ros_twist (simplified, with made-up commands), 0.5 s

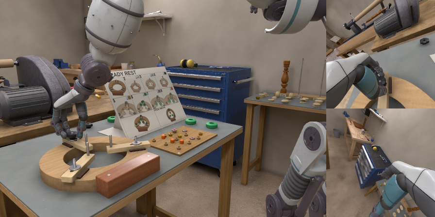R 599 53 573, 0 0 -100, 100 0 0, 119, tips 21 -14 152, 30 130 154, 6 130 155. L -31 937 78, -1 0 -100, -29 -96 0, 30, tips 22 -31 153, 34 -81 155, 9 -81 155. Base. Camera -887 663 373, 97 -5 -24, -5 -100 0

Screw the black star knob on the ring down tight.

right_twist: {linear: {x: 0.000, y: 0.000, z: 0.000}, angular: {x: 0.00, y: 0.00, z: 0.00}}
right_gripper: {position: 0.119}
right_thumb: {thumb_x: 0.000, thumb_y: 0.000, thumb_z: 0.000}
right_index: {index_x: 0.000, index_y: 0.000, index_z: 0.000}
right_middle: {middle_x: 0.000, middle_y: 0.000, middle_z: 0.000}
left_twist: {linear: {x: -0.002, y: -0.003, z: 0.000}, angular: {x: 0.01, y: 0.01, z: -1.57}}
left_gripper: {position: 0.015}
left_thumb: {thumb_x: 0.000, thumb_y: 0.000, thumb_z: 0.000}
left_index: {index_x: 0.000, index_y: 0.000, index_z: 0.000}
left_middle: {middle_x: 0.000, middle_y: 0.000, middle_z: 0.000}
cmd_vel: {linear: {x: 0.000, y: 0.000}, angular: {z: 0.000}}
